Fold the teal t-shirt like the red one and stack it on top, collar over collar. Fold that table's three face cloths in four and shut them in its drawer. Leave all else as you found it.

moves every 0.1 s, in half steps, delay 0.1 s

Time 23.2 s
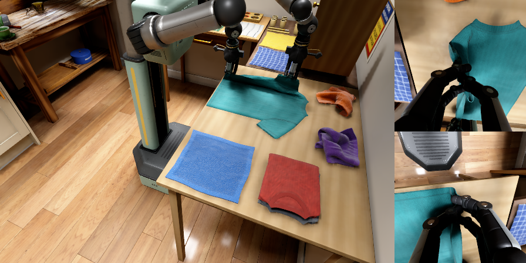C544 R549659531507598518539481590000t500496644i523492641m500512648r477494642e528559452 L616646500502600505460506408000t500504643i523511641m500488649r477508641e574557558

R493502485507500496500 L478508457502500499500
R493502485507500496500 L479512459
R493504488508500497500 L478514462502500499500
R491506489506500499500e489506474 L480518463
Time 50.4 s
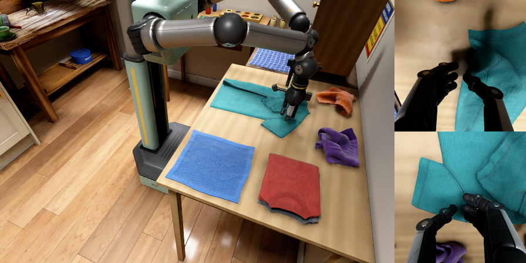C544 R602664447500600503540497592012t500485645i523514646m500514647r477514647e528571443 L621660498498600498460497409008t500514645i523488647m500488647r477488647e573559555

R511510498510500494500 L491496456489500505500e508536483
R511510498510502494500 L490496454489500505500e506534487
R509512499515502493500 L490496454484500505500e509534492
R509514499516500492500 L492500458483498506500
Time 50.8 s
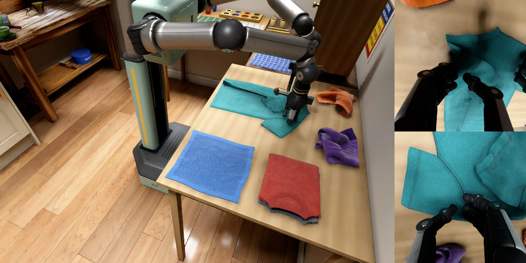C544 R604667447504599511540489591012t500485645i523514646m500514647r477514647e527574440 L620660487495599490460489409008t500514645i523488647m500488647r477488647e575565553

R507518500512500493500 L494512468486498504500
R502520503507500496500 L495524480492500503500
R499522506503500498500 L498528489496500500500
Rt500496503 L501524497
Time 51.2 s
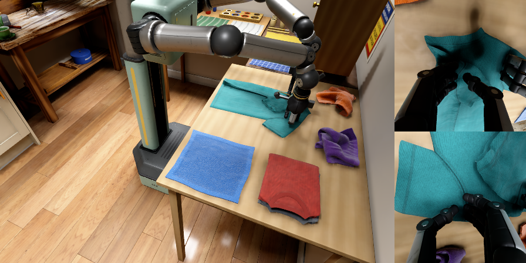C544 R606668446509598518539480590008t500488643i523514646m500514647r477514647e526577436 L618663481492598481460480410008t500514645i523488647m500488647r477488647e577570553

Rt500493504 L501514502
R498518508t500491505
Rt500490505
Rt500488505 L498498501
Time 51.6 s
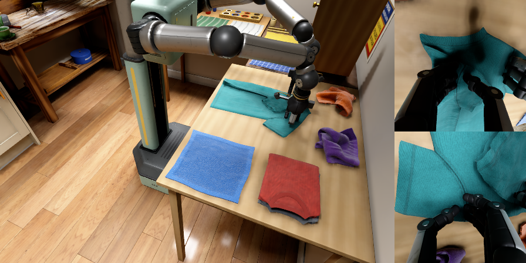C544 R606668446509598518539480590006t500490642i523514646m500514647r477514647e526578436 L619666480492598481461479410008t500514645i523488647m500488647r477488647e577573553

R497518507t500488506
R496514505t500487506
R495512503t500486506
R495510503t500485505
R494510501t500485505
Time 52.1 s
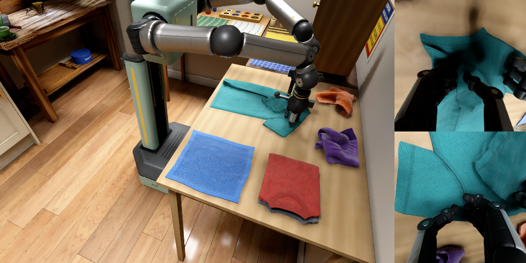C544 R606668447509598518539480590008t500488644i523514646m500514647r477514647e526578436 L619666481492598481461479410008t500514645i523488647m500488647r477488647e577572553

R494508501t500485505
R494508499t500485505
hold
Rt500485504
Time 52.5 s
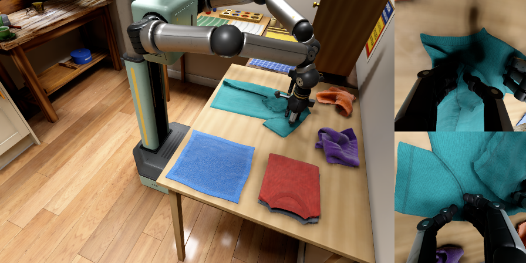C544 R607667447509598519539479590011t500486645i523514646m500514647r477514647e526577436 L619666481492598481461479410008t500514645i523488647m500488647r477488647e577572553

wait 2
Rt500486503
R493510497
R493508497 L497502499
L497504499
hold
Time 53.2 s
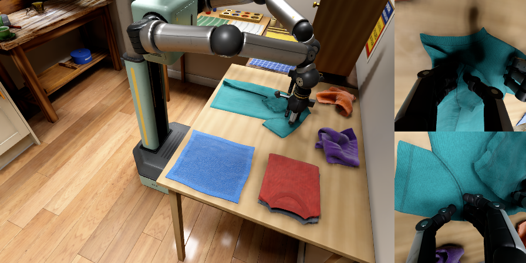C544 R606667447509598519539479590014t500482646i523514646m500514647r477514647e525577436 L619666480492598481461479410008t500514645i523488647m500488647r477488647e577572553

R493508500t500490502
L498500501
R494508499t500492502
Rt500493502
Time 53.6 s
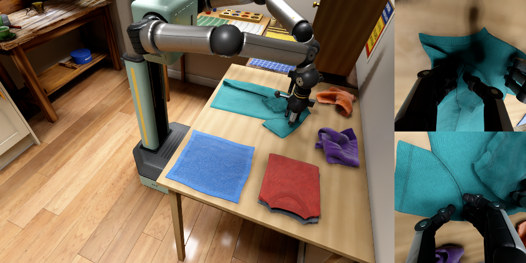C544 R606667446509598519539479590015t500481645i523514646m500514647r477514647e525577436 L619666480492598481461479410008t500514645i523488647m500488647r477488647e577573553

Rt500494502 L498500501
L501500506
Rt500495502 L505502511
R496506500t500496502 L507502515
L506502517
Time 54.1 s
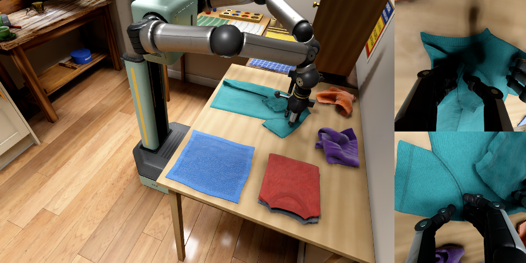C544 R606667446509598519539479590014t500482645i523514646m500514647r477514647e525577436 L619667482492598481461479410008t500514645i523488647m500488646r477488647e577573554

Rt500496502 L506502517
Rt500496502 L505504516
Rt500497501 L505504516
L506502517m500498501
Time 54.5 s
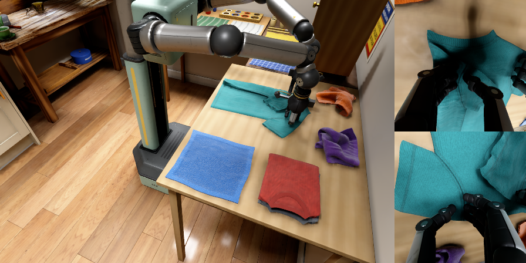C544 R606667446509598519539479590014t500483645i523514646m500514647r477514647e525577436 L621667484492598481461479410008t500514645i523489646m500489646r477488646e579572556

Rt500497501 L506504517i500498501
Rt500497501 L506504517i500497501r500498501
L506504517m500497501r500497501
R497506502 L507504519m500496501
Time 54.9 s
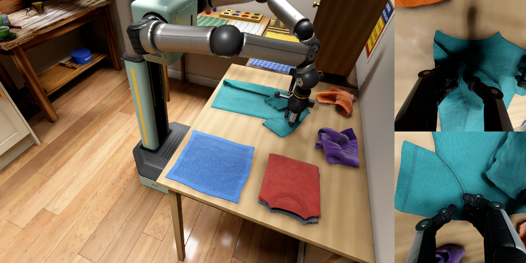C544 R606667446509598519539479590013t500484645i523514646m500514647r477514647e525577436 L622667488492598481460479411007t500514645i523490646m500490646r477490646e579572558

Rt500498501 L507506519i500496502
L507506519i500495502m500495502r500495502
L507506519
R498506504 L508506521i500494502m500494502r500494502
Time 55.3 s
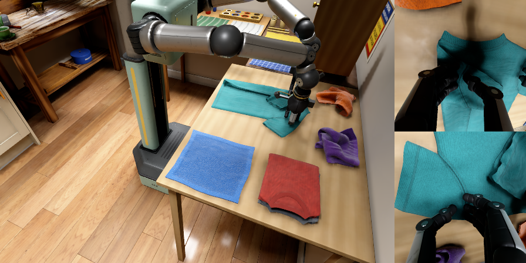C544 R606667446509598519539479590012t500484645i523514646m500514647r477514647e525577436 L624667491492598481460479411007t500514645i523490646m500490646r477490646e580572561

L507506522
L505506520i500493502m500493502r500493502
L507506519
R497506502 L507508519i500493502
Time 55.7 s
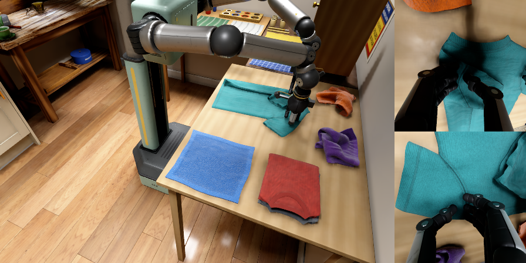C544 R606667446509598519539479590011t500485645i523514646m500514647r477514647e525577436 L625667494492598480460479411007t500514645i523489646m500489646r477489646e581572563

L505508516m500493503
R497508502 Lr500493503
Li500493503
Rt500495502
hold
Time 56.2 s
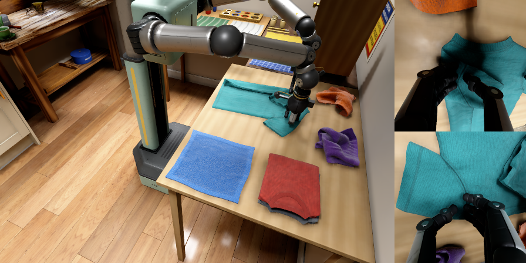C544 R606668446509598519539479590010t500486644i523514646m500514647r477514647e525577436 L626667495492598480460479411008t500514645i523488647m500488646r477488646e581571564

R498498504t500491502i500503501m500503500r500503500 L500500507t500503500i500490502m500489502r500489502
R498482504t500490502 L500482507t500504500i500488502m500487502r500487502e501504502
R496466500498500501500t500490502 L494464506503500501500i500488501m500488501r500488501
R492456495497498502500t500496501i500501500 L482448504506500499500t500503500i500496500m500496500r500496500
R485460488493498504500t500502499 L460446504511498495500i500504499m500504499r500504499
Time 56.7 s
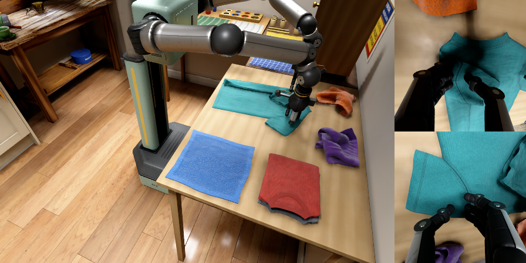C544 R606664446508598518539480590020t500478646i523516647m500516647r477516647e525575436 L627664496492598481461480410022t500517645i523478648m500477648r477477648e581570565

R481472481492498503500t500504499 L440458509513498494500i500506499m500506499r500506499
R479486478492498503500 L429474511511498495500i500506499m500506499r500506499
R480490475493498504500 L426482510511498495500i500503499
R479492478493498504500 L425484509510498496500
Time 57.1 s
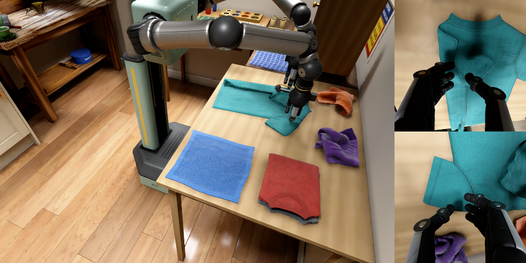C544 R603658442506599513538485591019t500480645i523517647m500517647r477517647e524570436 L615655498496599489461489408020t500519645i523481647m500481647r477481647e578561568

R480492479494498501500 L424486510511498498500
R480494479494498501500 L422488506511498498500
R482496478493498504500 L421492502510498496500
R484498482495498503500 L425496497508498497500
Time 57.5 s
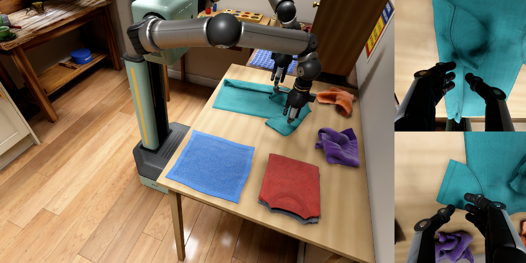C544 R600657438504599509537490592019t500481645i523517647m500517647r477517647e522568435 L601653499498600496463496407018t500519645i523483647m500483647r477483647e577555569

R485500488496500500500 L426498492
R486500490496500500500 L424500484
R488500491497498502500 L426500480
R488500491 L427500477500498500500
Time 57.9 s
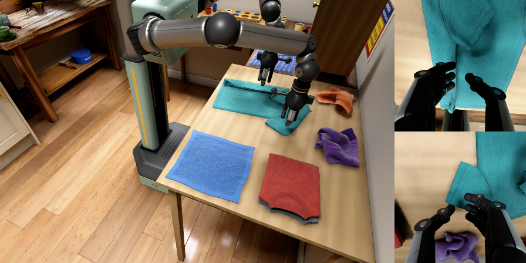C544 R596657433502600505537494593019t500481645i523517647m500517647r477517647e521567433 L583652497500600500464500407018t500519645i523483647m500483647r477483647e575554567

R489502493498498501500 L428500474
R489502493 L428502472
R489502493497500499500 L430502471
R489502493496500500500 L430502471
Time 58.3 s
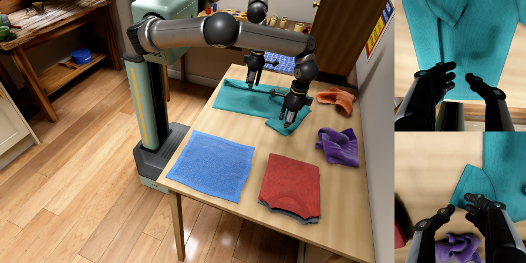C544 R594658431501600504535496593019t500481645i523517647m500517647r477517647e520567432 L567652491500600501465501406018t500519645i523483647m500483647r477483647e573554561

R490502495497498502500 L430502471498498501500
R491502496 L431504472
R491504496498498501500 L431504472
R492504495 L430506471500498500500
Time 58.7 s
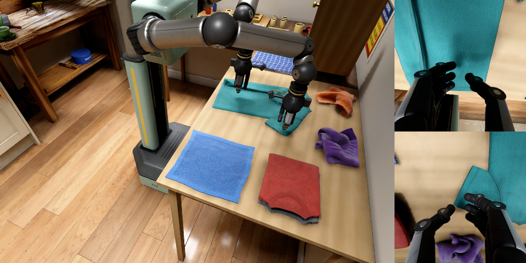C544 R593658430500600502535498594019t500481645i523517647m500517647r477517647e519567431 L553653484500600500465500406018t500519645i523483647m500483647r477483647e569555552

R493506497496500500500 L429508473
R494506501 L430514475
R495508503 L434522477
R497508502 L444528483
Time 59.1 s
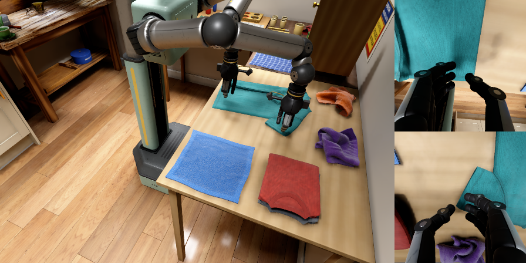C544 R591660429500600500534500594019t500481645i523517647m500517647r477517647e519567431 L537656478500600501466501406018t500519645i523483647m500483647r477483647e564557542

R497506502 L463528490
R498502504500498500500 L483520496
R499500503
R499500503500500500500 L499500503
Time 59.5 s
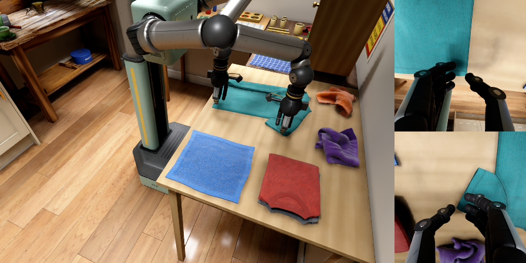C544 R591662428500600500534500594019t500481645i523517647m500517647r477517647e519568430 L529661475500600501466501406018t500519645i523483647m500483647r477483647e561561535

hold
hold
R505502504 L499504503
R512508509500498500500 L499512503500498500500
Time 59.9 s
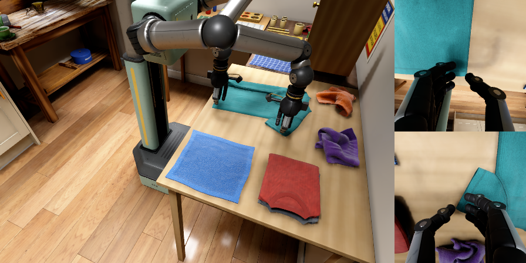C544 R591662428500600500534500594019t500481645i523517647m500517647r477517647e519568430 L529662475500600500466500406018t500519645i523483647m500483647r477483647e561561535

R519516512 L501520502
R521522511500498500500 L501524502500498500500e501512494
R514522508 L499522503500498500500e503510498
R503518505 L499514503e501506497
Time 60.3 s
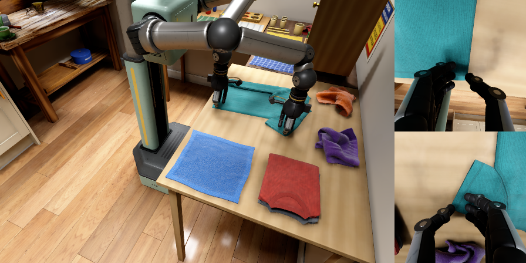C544 R596666430499600501532500595019t500481645i523517647m500517647r477517647e523571434 L530666475500600501468500405018t500519645i523483647m500483647r477483647e561563534

L499506503e502506499
R497500502 Le503504501
hold
hold
hold
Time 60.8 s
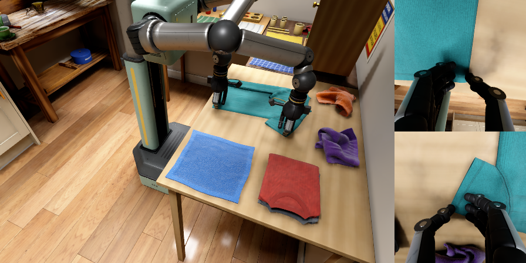C544 R596668430500600500532500595018t500481645i523517647m500517647r477517647e523573434 L530668475500600501468501405018t500519645i523483647m500483647r477483647e561564534

R499502503 L497500502
Rt500501499 L497504502
R498502504 L499504503
R497504502 L501504502
hold
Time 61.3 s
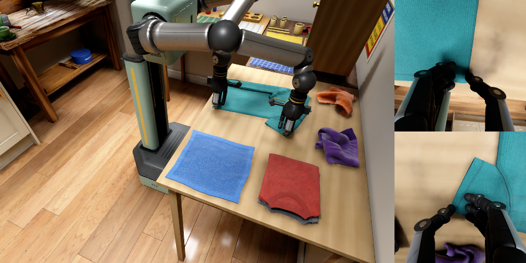C544 R596668430500600500532500595018t500481645i523517647m500517647r477517647e524573435 L529668475500600501468501405018t500519645i523483647m500483647r477483647e561565533

R498504501
Rr500501500
Rt500500501i500501500
Rt500499501m500501500 L499504503498500501500r500499500
hold
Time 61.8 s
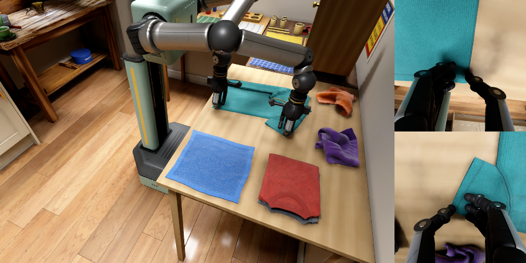C544 R596668430500600500532500595017t500482644i523517647m500517647r477517646e524573434 L529669475500600501468501405017t500519645i523483646m500483647r477483647e561565533

Lm500499500
R498504504t500501500i500499500m500499500r500499500 Lt500497499i500501500m500501500r500501500
R499504506t500504500i500495500m500496500r500496500 L499504503t500494499i500504500m500505500r500504500
R500504507 L501502506m500504500
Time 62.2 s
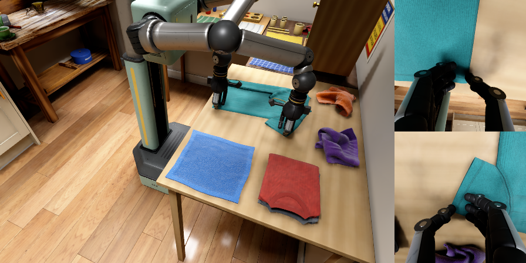C544 R596668430500600500532500595017t500482645i523516646m500517646r477516646e524573435 L529669475500600500468500405016t500518645i523484646m500484646r477484646e561565534

R501504509i500495500m500496500r500496500 L503502508t500495500m500504500
R501504509t500504500i500495500m500496500r500496500 L503504508t500496500i500504500m500504500r500504500
R499504510i500495500m500496500r500496500 L503504508t500496501i500503501m500504501
R499504510t500504500i500495500m500496500r500496500 L503502508t500496500i500503501m500504501r500503501
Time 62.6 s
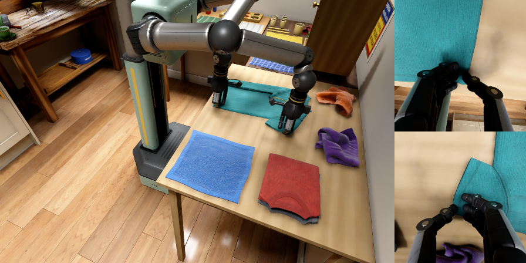C544 R596668431500600500532500595008t500487644i523511647m500512646r477511646e524574435 L530669476500600500468500405006t500513645i523489646m500489646r477489646e562565534

R500504507i500495500m500496500r500496500 Lt500495500i500503501m500504501r500503501
Rt500503500i500495500m500496500r500496500 L500504504t500494500i500504501m500505500r500503501
R498506504t500503501i500495500m500496501r500496501 L499504503i500504500m500506500r500504500
Rt500503501i500495500m500496501r500496501 Lt500495500i500505500m500506500r500505500
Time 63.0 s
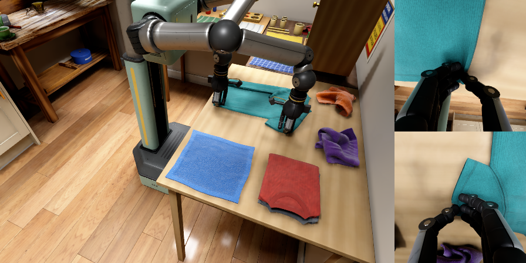C544 R596668432500600500532500595000t500490644i523505647m500507646r477507646e524574436 L530669477500600500468500405000t500508645i523493647m500493647r477493647e563565535

Rt500504500i500495500m500496500r500496500 Lt500494499i500505500m500502499r500505500
R498506501t500505500m500494500r500495500 L498504501t500498499i500505500r500505500
Rt500505500 Lt500493497i500502499m500506498r500502499
Rt500505500 Lt500485493i500506497m500512496r500505497
